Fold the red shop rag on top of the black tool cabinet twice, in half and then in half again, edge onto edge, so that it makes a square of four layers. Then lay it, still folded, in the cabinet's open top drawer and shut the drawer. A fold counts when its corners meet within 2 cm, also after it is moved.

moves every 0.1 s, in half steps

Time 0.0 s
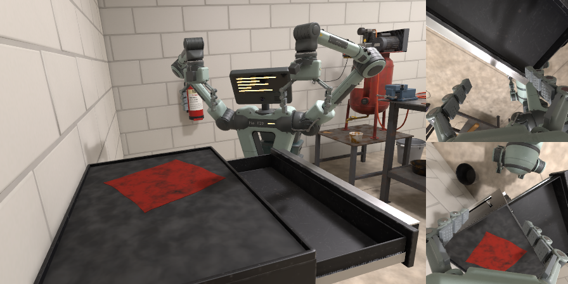C516 R488543519500600500587500451116e467502598 L575543471500600500413500549116e645509511

R500500500500500500496
R496500494500510500500
R486500485501528498487
R478502473503548499500e500506475
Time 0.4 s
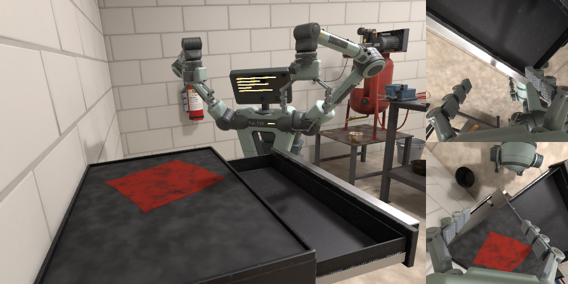C516 R486542516501600500579499438107e468502597 L575543471500600500413500549116e645509511

R468504465503566497482e501508466
R461504459503576497500e510502465
R462502457503580497487e507506462
R462502457501582496500e501512462
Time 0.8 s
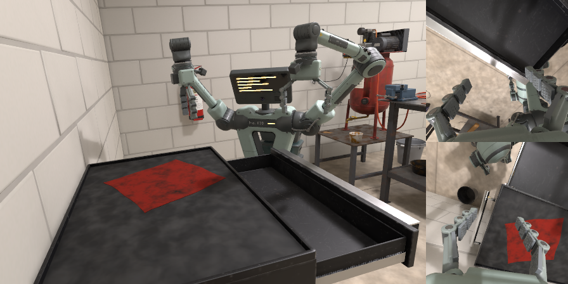C516 R478543507504600502530500405085e469504589 L575543471500600500413500549116e645509511

R460504456499582496486e506510466
R460504456499582496500e505510468
R463502455499582496486e499516466
R461502454497582497500e495518466
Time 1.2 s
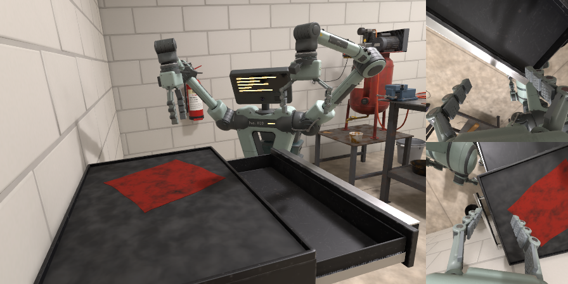C516 R469544497508600498467501405066e469507581 L575543471500600500413500549116e645509511

R461504454497582497487e495520471
R463502455495582496500e502516471
R460502456494582498487e500518470
R460502456496582499500e502518469
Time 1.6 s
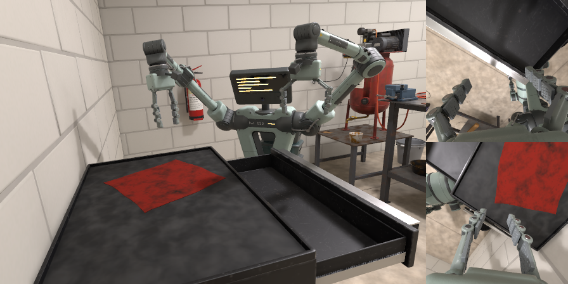C516 R461544487507599490418500443048e469511573 L575543471500600500413500549116e645509511

R461502454494582498487e504520465
R461504454494582500500e509520463
R460504456494580500492e512520460
R466502463496568501500e514520460
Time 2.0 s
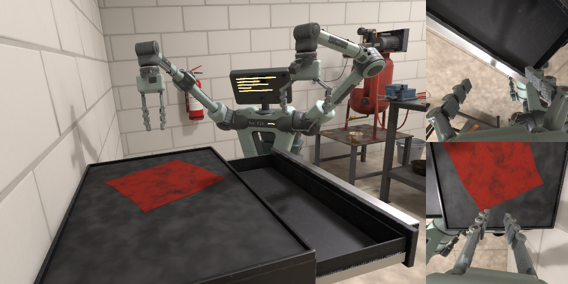C516 R452545477500599484400500502034e471516564 L575543471500600500413500549116e645509511

R475500474497552501500
R484500484497530501500
R494500494497512501500
hold
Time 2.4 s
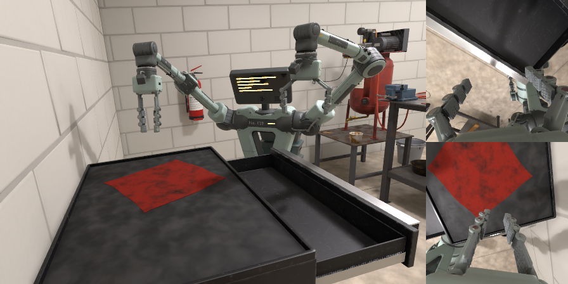C516 R449545474497598483402500522034e474519559 L575543471500600500413500549116e645509511

hold
R501502498
R498520489
R493542476
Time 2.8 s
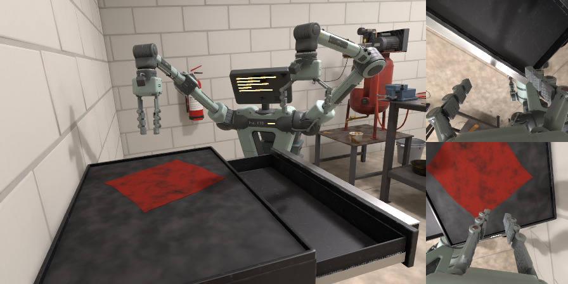C516 R449548473496598483402500521034e473519559 L575543471500600500413500549116e645509511

R489560466497500501500
R487570459e482538485
R485574459496500501500e483540477
R487572457
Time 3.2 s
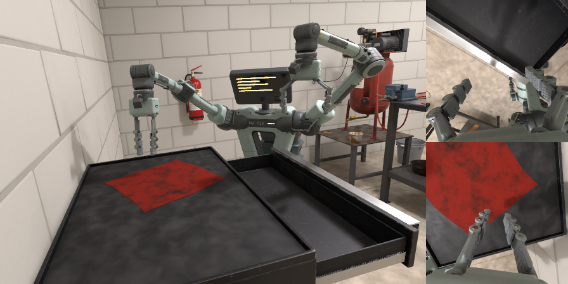C516 R446564464496598481402500521034e470527555 L575543471500600500413500549116e645509511

R494562470497500501500
R495548483
R495536496
R500530500
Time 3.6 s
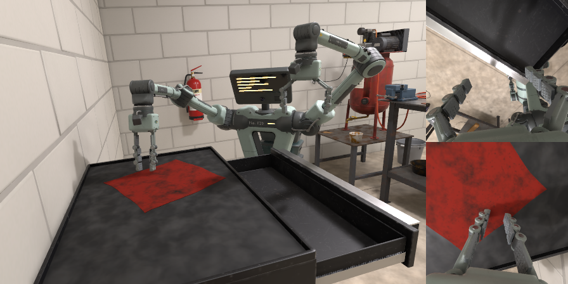C516 R445574461495598480402500521034e468531553 L575543471500600500413500549116e645509511

R500516500
hold
hold
hold
R501504503500502500500
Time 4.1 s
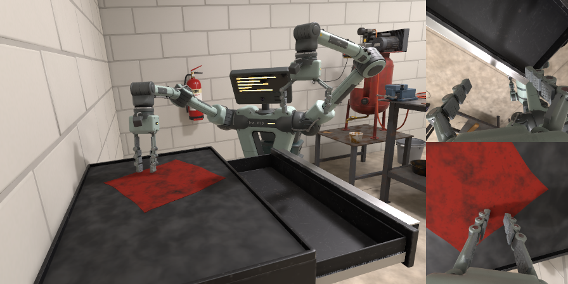C516 R445574461495598480402500522034e467531554 L575543471500600500413500549116e645509511

R507504515500508500500
R515504531500514500500
R520504545501520498500e466478554
R524504551501526498500e467478556
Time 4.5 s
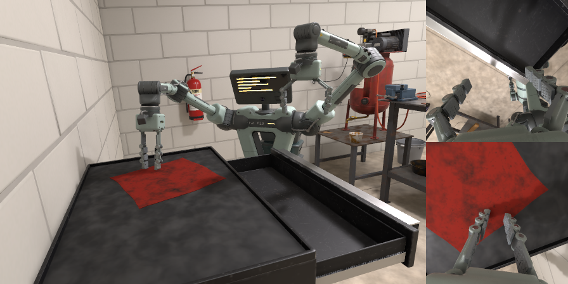C516 R449574468493598480406500534034e462527563 L575543471500600500413500549116e645509511

R526504554503526499500
R528504554503526499500
R527504556503526499500
R526504554503526499500
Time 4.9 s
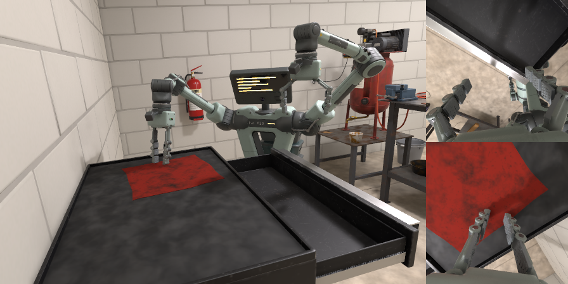C516 R454574480489598482414500552034e458520575 L575543471500600500413500549116e645509511

R524504547501524498500e482494538
R518500538501520498500e484500528
R509484522
R502464507
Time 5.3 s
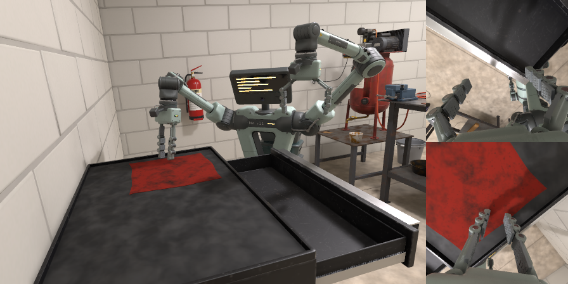C516 R457572486487598483421500561034e456519581 L575543471500600500413500549116e645509511

R494448504503500499500
R482440504505498498500
R454440509508492494500
R431444514512488491500
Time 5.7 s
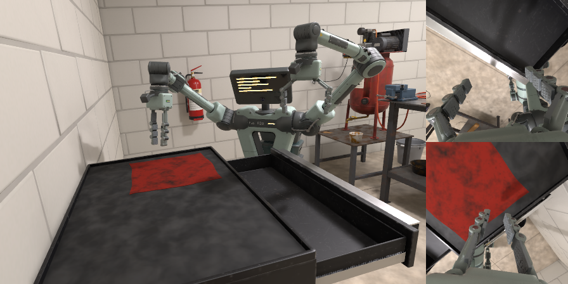C516 R450559488491599487418500558034e458517579 L575543471500600500413500549116e645509511

R419448518513486492500
R422450517513486492500
R438460512511490493500
R456474510510492497500
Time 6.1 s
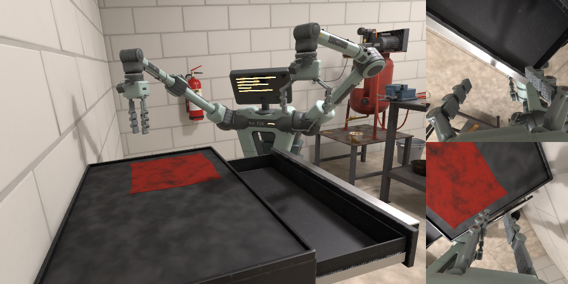C516 R435549491499600496414501550034e462521569 L575543471500600500413500549116e645509511

R477486505
hold
R498500499
hold
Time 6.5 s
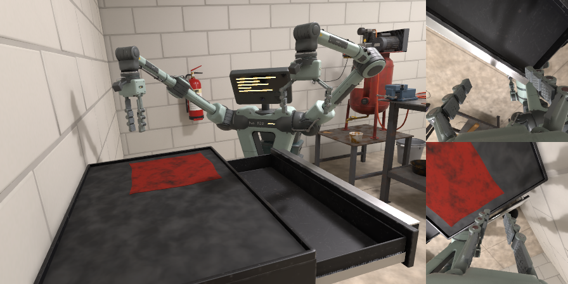C516 R433548492498600497413500549034e464522565 L575543471500600500413500549116e645509511

R498504499
R496518492
R490536486
R485554478
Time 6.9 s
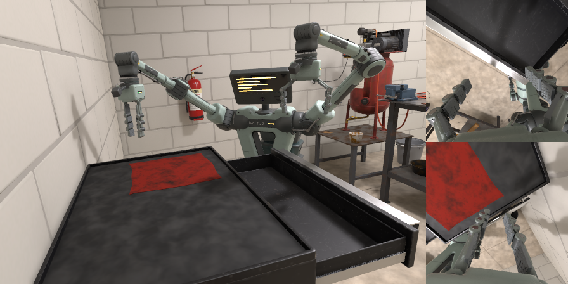C516 R432553490498600497413500549034e463524564 L575543471500600500413500549116e645509511

R480564472
R481568470
R483566471
R488558479
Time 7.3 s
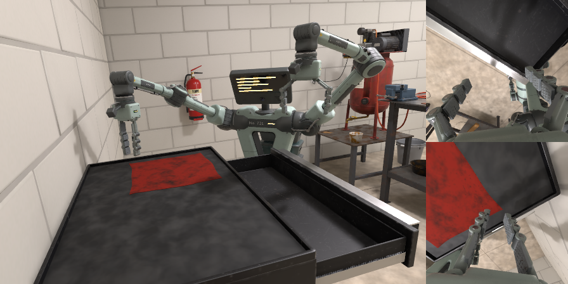C516 R428568483498600497413500549034e461531560 L575543471500600500413500549116e645509511

R493546489
R495534496
R498524499
R500514500e495496509
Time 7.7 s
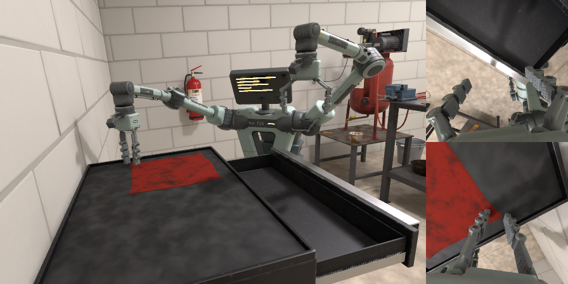C516 R427575482498600497413500549034e458534561 L575543471500600500413500549116e645509511

hold
hold
R500506500500498500466
hold
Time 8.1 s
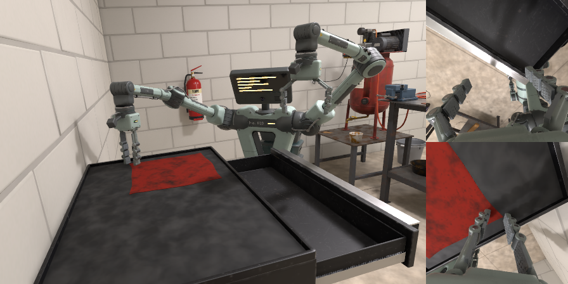C516 R427575482499600496413501549034e458533562 L575543471500600500413500549116e645509511

hold
hold
hold
hold
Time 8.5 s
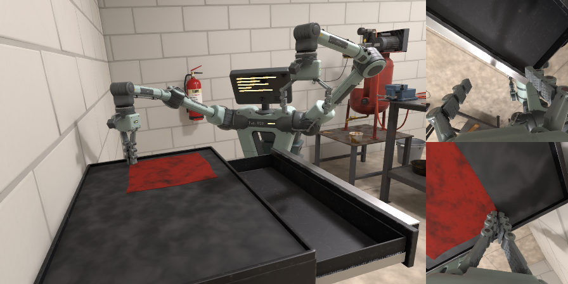C516 R427575482499600496413501549002e458533562 L575543471500600500413500549116e645509511

hold
hold
hold
hold
R502480501499496502500
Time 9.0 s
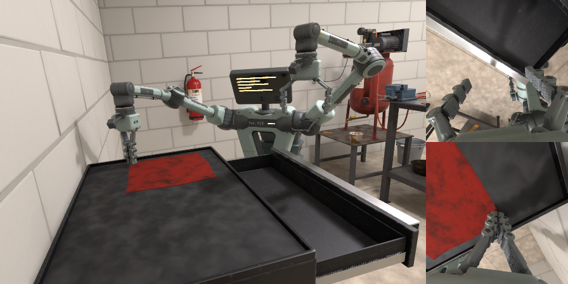C516 R427575482498600497412500548001e458533562 L575543471500600500413500549116e645509511

R508456503499490504500
R519438507497480501500
R531434509500470500500
R544436513504450501500
